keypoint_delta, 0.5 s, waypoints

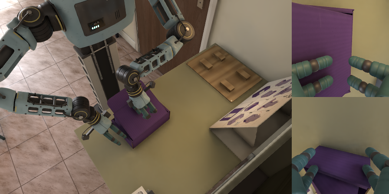R -177 884 400, 42 91 -5, -64 33 70, 88, tips 19 -52 131, 19 52 131, -19 51 132, -19 -52 131. L -37 833 464, 26 94 -21, 60 -32 -73, 23, tips 19 19 109, 19 -19 110, -19 -19 110, -19 19 110. Base. Camera 938, -4 83 55, 100 5 0

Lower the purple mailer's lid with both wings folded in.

R513486479495512523485499505t500500500i500500500m500496500r500520502 L498494490501513478411511578t500533521i500467522m500456522r500533522 B500500500
